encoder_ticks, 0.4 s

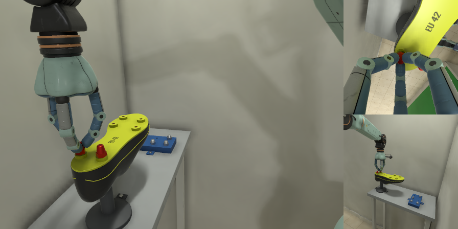R joints 2 22 71 0 75 -164, 544 -17 189, 0 0 -100, -95 31 0, 7, tips 0 -12 146, 10 6 146, -10 5 146. Torso joints 152. Base. Camera 349 329 368, 8 -94 -34, -100 -7 -3
2069,2297,2858,2053,2905,183,7,0,-12,146,10,6,146,-10,5,146,152,0,0,2048

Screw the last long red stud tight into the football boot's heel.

2068,2298,2856,2050,2907,789,0,0,-1,141,-4,-4,137,5,-3,137,152,0,0,2048
